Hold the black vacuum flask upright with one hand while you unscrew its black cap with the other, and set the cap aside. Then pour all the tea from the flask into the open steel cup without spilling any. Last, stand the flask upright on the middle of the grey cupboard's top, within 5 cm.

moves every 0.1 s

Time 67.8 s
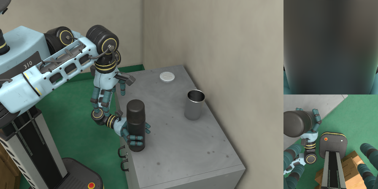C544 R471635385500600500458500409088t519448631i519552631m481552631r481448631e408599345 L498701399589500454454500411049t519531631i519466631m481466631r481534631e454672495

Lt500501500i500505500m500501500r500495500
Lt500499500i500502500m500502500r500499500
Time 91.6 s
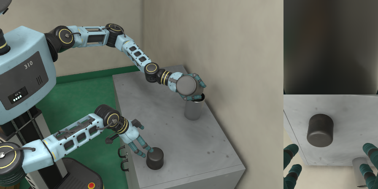C544 R496691385551584517469500595096t518444631i519556631m481556631r481443631e406639330 L554659422585500448535426557032t519524628i519476629m481475629r481524629e460648510

L494504493506500497500
L491509488511500494500
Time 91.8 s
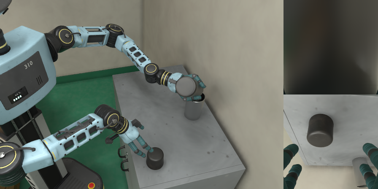C544 R496691385551584517469500595096t518444631i519556631m481556631r481443631e406639330 L554660421585500448534424555032t519524628i519476629m481475629r481524629e460648509

L488514484515500491500
L487518482518500489500
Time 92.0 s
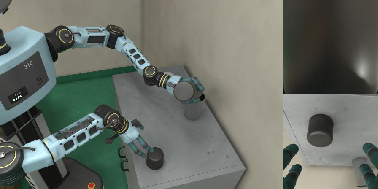C544 R496691385551584517469500595096t518444631i519556631m481556631r481443631e406639330 L552662419585500448530418549032t519524628i519476629m481475629r481524629e460649508

L487521482520500488500e505510488
L488522483520500488500e505509488
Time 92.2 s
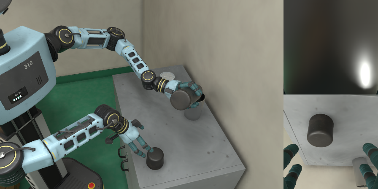C544 R496691385551584517469500595096t518444631i519556631m481556631r481443631e406639330 L551666415585500448524411540032t519524628i519476629m481475629r481524629e461651506

L489523485520500489500e505510487
L490525487520500489500e504510488
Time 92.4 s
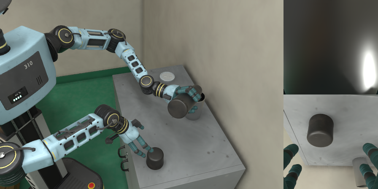C544 R496691385551584517469500595096t518444631i519556631m481556631r481443631e406639330 L549670413585500448517406529032t519524628i519476629m481475629r481524629e462653505

L490525488520500489500
L491526490520500488500
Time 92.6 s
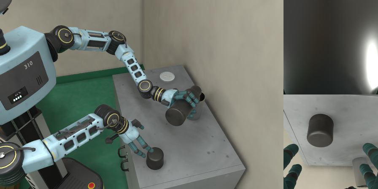C544 R496691385551584517469500595096t518444631i519556631m481556631r481443631e406639330 L548675411586500448511402517032t519524628i519476629m481475629r481524629e462654503

L491525491520501488500
L491525495521501488500
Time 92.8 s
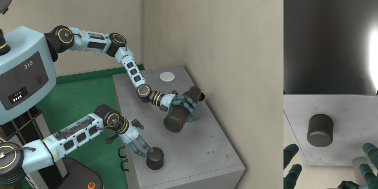C544 R496691385551584517469500595096t518444631i519556631m481556631r481443631e406639330 L546680409585500448503400506032t519524628i519476629m481475629r481524629e462656501

L491524499521501488500
L490522505521500489500
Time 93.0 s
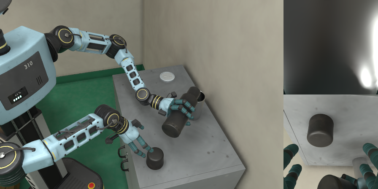C544 R496691385551584517469500595096t518444631i519556631m481556631r481443631e406639330 L545684409585500447496400493032t519524628i519476629m481475629r481524629e462658500

L490519509520500489500
L490516513520501488500
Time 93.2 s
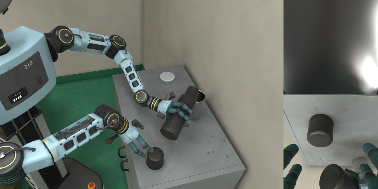C544 R496691385551584517469500595096t518444631i519556631m481556631r481443631e406639330 L544687410585501448491402484032t519524628i519476629m481475629r481524629e461658501

L490512516520501488500
L489507519520501488500
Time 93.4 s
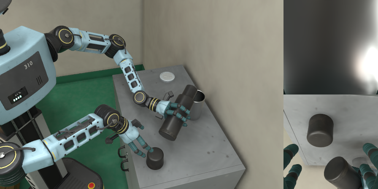C544 R496691385551584517469500595096t518444631i519556631m481556631r481443631e406639330 L542690413585500447482406470032t519524628i519476629m481475629r481524629e461658502

L488502521520501488500
L488497522520501488500
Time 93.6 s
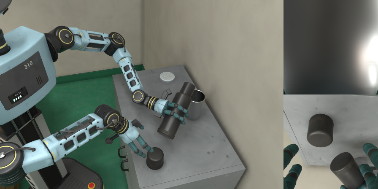C544 R496691385551584517469500595096t518444631i519556631m481556631r481443631e406639330 L541691416585501447475412460032t519524628i519476629m481475629r481524629e460656505

L488493523520501488500
L489492525520501487500
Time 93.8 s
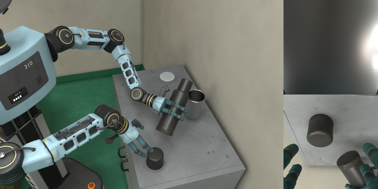C544 R496691385551584517469500595096t518444631i519556631m481556631r481443631e406639330 L539691420584501446469419450032t519524628i519476629m481475629r481524629e459653508

L489491526520502487500
L490493527520502487500
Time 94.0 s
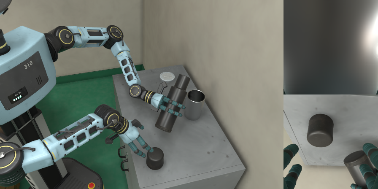C544 R496691385551584517469500595096t518444631i519556631m481556631r481443631e406639330 L537690425584501446462429441032t519524628i519476629m481475629r481524629e457650511

L491494528520502487500
L493496529520501487500
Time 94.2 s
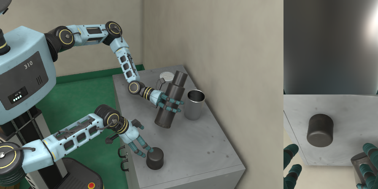C544 R496691385551584517469500595096t518444631i519556631m481556631r481443631e406639330 L536689429583500445456439434032t519524628i519476629m481475629r481524629e456646514

L495498530519501487500
L496500529519501487500
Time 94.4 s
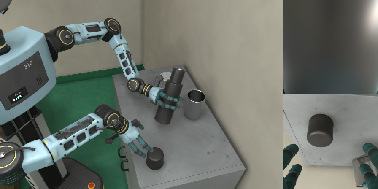C544 R496691385551584517469500595096t518444631i519556631m481556631r481443631e406639330 L535688434583500444452451428032t519524628i519476629m481475629r481524629e455643517

L497503528520501487500
L497507525520501488500t500480494i500535484
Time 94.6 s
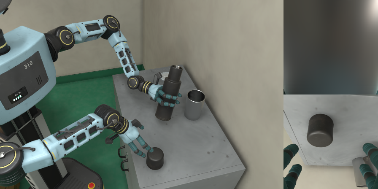C544 R496691385551584517469500595096t518444631i519556631m481556631r481443631e406639330 L535689439583500444448463423032t519524628i519476629m481475629r481524629e453641518

L498511521520501487500
L498514516519500487500
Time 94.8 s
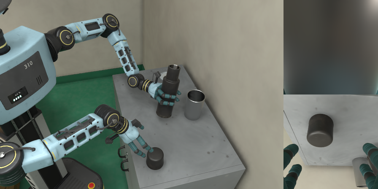C544 R496691385551584517469500595096t518444631i519556631m481556631r481443631e406639330 L534691443582501443445477420032t519524629i519476629m481475629r481525629e453640519

L498516512518500488500
L498518507514500491500
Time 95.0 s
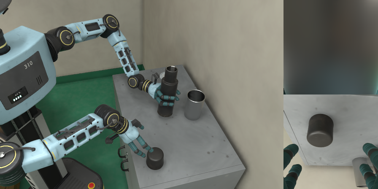C544 R496691385551584517469500595096t518444631i519556631m481556631r481443631e406639330 L534694446582500443444490418032t519524629i519476629m481475629r481525629e453641519

L499517504509500495500
L499514501
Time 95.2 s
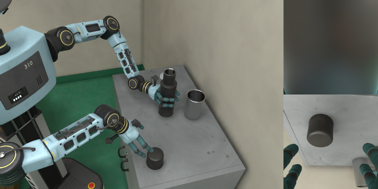C544 R496691385551584517469500595096t518444631i519556631m481556631r481443631e406639330 L535697447582500443443498418032t519524629i519476629m481475629r481525629e453643518

L498509500
hold
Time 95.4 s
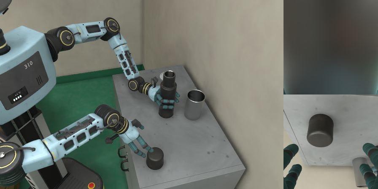C544 R496691385551584517469500595096t518444631i519556631m481556631r481443631e406639330 L535699447582500443443499418032t519524629i519476629m481475629r481525629e453644518

hold
L498501500500500500500
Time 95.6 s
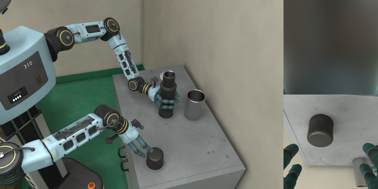C544 R496691385551584517469500595096t518444631i519556631m481556631r481443631e406639330 L535699446582501443443500418032t519524629i519476629m481475629r481525629e453644518

hold
hold
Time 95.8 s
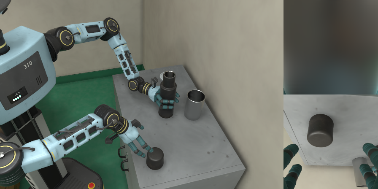C544 R496691385551584517469500595096t518444631i519556631m481556631r481443631e406639330 L535699446582501443443500418032t519524629i519476629m481475629r481525629e453644518

hold
L498501500
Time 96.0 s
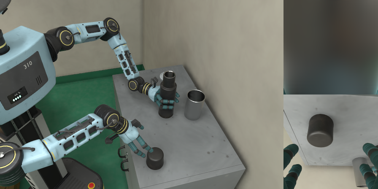C544 R496691385551584517469500595096t518444631i519556631m481556631r481443631e406639330 L535699446582501443443500418032t519524629i519476629m481475629r481525629e453644518

Lt500489498i500519494m500519494r500481494
Lt500499500i500499500m500501500r500501500
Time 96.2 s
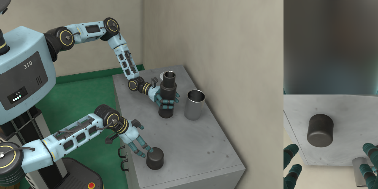C544 R496691385551584517469500595096t518444631i519556631m481556631r481443631e406639330 L535699446582501443443500418033t519524629i519476629m481475629r481525629e453644518

Lt500502500i500498500m500498500r500502500
Lt500503500i500497500m500497500r500503500
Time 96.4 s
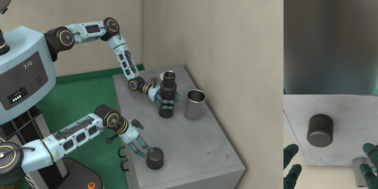C544 R496691385551584517469500595096t518444631i519556631m481556631r481443631e406639330 L535699447582501443443500418039t519527629i519472629m481472629r481528629e453644518

L498501500499500499500t500510501i500491501m500491501r500509501
Lt500525501i500476501m500476501r500524501
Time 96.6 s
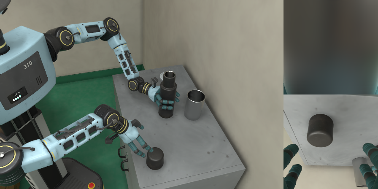C544 R496691385551584517469500595096t518444631i519556631m481556631r481443631e406639330 L534699447583501444444500417045t519530629i519470629m481469629r481531629e453644518

L499501499t500528500i500473500m500473500r500527500
R499499499 Lt500521499i500480500m500478499r500525499
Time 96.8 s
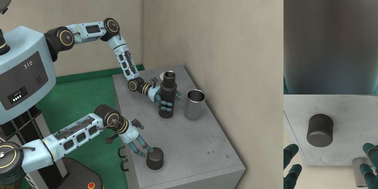C544 R496691385551584517469500595096t518444631i519556631m481556631r481443631e406640330 L534700447582500443443500418079t519549631i519454630m481453631r481547631e453644517

Lt500504500i500494500m500494500r500507500
Lt500496501i500501501m500502501r500498501
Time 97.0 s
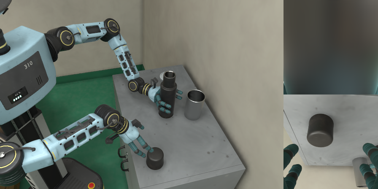C544 R496691385551584517469500595096t518444631i519556631m481556631r481443631e406639330 L535700446582500443443500418095t519557630i519446630m481444630r481557630e453645517

L495498502t500506501i500491501m500493501r500506501
L490498506
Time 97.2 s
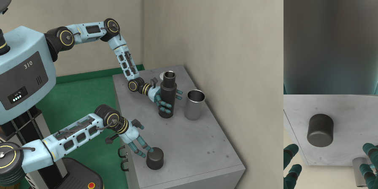C544 R496691385551584517469500595096t518444631i519556631m481556631r481443631e406639330 L534700447582500443443500418093t519555631i519445631m481445631r481555631e453644517

L480497513
L468495520i500497500
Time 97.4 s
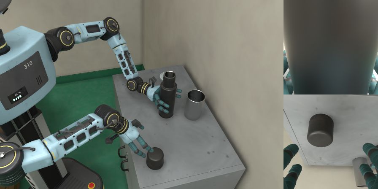C544 R496691385551584517469500595096t518444631i519556631m481556631r481443631e406639330 L532700448582500443443500418109t519562631i519438631m481438631r481562631e453643519

L458491528
L451486532
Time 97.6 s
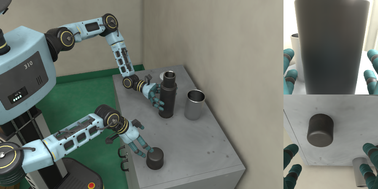C544 R496691385551584517469500595096t518444631i519556631m481556631r481443631e406639330 L526699453583500444444500417110t519563631i519437631m481437631r481563631e451638521

L452482531
L457480527
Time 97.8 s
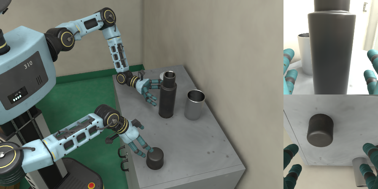C544 R496691385551584517469500595096t518444631i519556631m481556631r481443631e406639330 L517696458583501444444500417110t519563631i519437631m481437631r481563631e448631524

L466481521e489470507
L476484515e489478506
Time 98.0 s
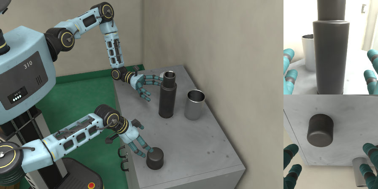C544 R496691385551584517469500595096t518444631i519556631m481556631r481443631e406639330 L511693463583501444444500417110t519563631i519437631m481437631r481563631e447625525

L486488509e492487504
L492493504
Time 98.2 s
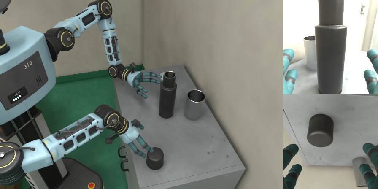C544 R496691385551584517469500595096t518444631i519556631m481556631r481443631e406640330 L508691464583500444444500417110t519563631i519437631m481437631r481563631e445622526

hold
L498499500
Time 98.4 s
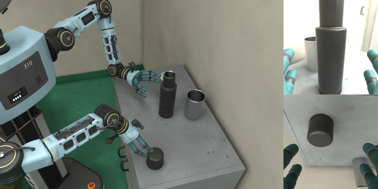C544 R496691385551584517469500595096t518444631i519556631m481556631r481443631e406639330 L508690465583500443443500417110t519563631i519437631m481437631r481563631e444622526

hold
hold
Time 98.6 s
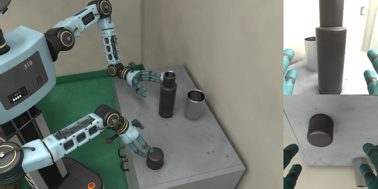C544 R496691385551584517469500595096t518444631i519556631m481556631r481443631e406639330 L508690465582500443443500418110t519563631i519437631m481437631r481563631e444622526

hold
hold
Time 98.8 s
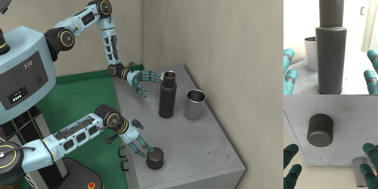C544 R496691385551584517469500595096t518444631i519556631m481556631r481443631e406639330 L508690465582500443443500418110t519563631i519437631m481437631r481563631e444622526

hold
hold
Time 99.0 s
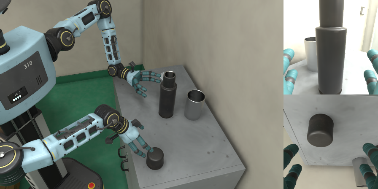C544 R496691385551584517469500595096t518444631i519556631m481556631r481443631e406639330 L508690465582500443443500418110t519563631i519437631m481437631r481563631e444622526

hold
hold
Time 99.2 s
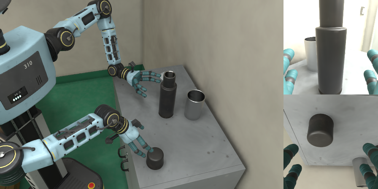C544 R496691385551584517469500595096t518444631i519556631m481556631r481443631e406639330 L508690465582500443443500418110t519563631i519437631m481437631r481563631e444622526

hold
hold
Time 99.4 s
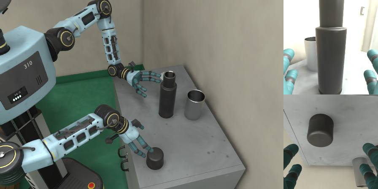C544 R496691385551584517469500595096t518444631i519556631m481556631r481443631e406639330 L508690465582500443443500418110t519563631i519437631m481437631r481563631e444622526

hold
hold
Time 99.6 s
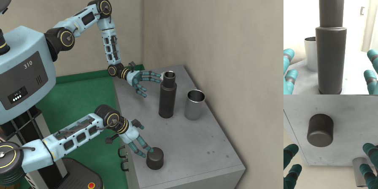C544 R496691385551584517469500595096t518444631i519556631m481556631r481443631e406639330 L508690465582500443443500418110t519563631i519437631m481437631r481563631e444622526

hold
hold
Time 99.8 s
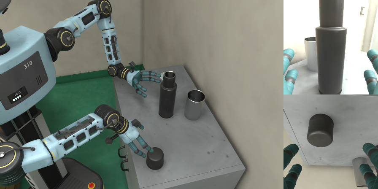C544 R496691385551584517469500595096t518444631i519556631m481556631r481443631e406639330 L508690465582500443443500418110t519563631i519437631m481437631r481563631e444622526

hold
hold
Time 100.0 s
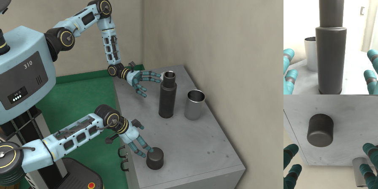C544 R496691385551584517469500595096t518444631i519556631m481556631r481443631e406639330 L508690465582500443443500418110t519563631i519437631m481437631r481563631e444622526

done
